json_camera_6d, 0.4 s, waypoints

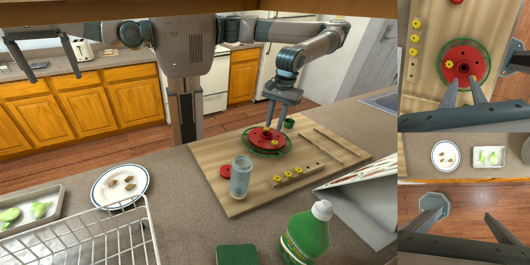R -481 -188 625, 3 81 59, -98 16 -16, 128. L 303 -27 750, 3 80 59, -70 -40 59, 33. Base. Camera 519, -3 -81 -59
{"right": {"position": [-0.481, -0.188, 0.625], "rotation": [0.219, 0.572, -0.790, -0.975, 0.156, -0.157], "gripper": 0.128}, "left": {"position": [0.303, -0.027, 0.750], "rotation": [-0.710, 0.437, -0.552, -0.703, -0.402, 0.586], "gripper": 0.033}, "base": [0.000, 0.000, 0.000]}

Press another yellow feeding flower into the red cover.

{"right": {"position": [-0.481, -0.187, 0.624], "rotation": [0.219, 0.572, -0.791, -0.975, 0.155, -0.157], "gripper": 0.128}, "left": {"position": [0.340, 0.037, 0.663], "rotation": [-0.716, 0.429, -0.550, -0.697, -0.406, 0.591], "gripper": 0.033}, "base": [0.000, 0.000, 0.000]}
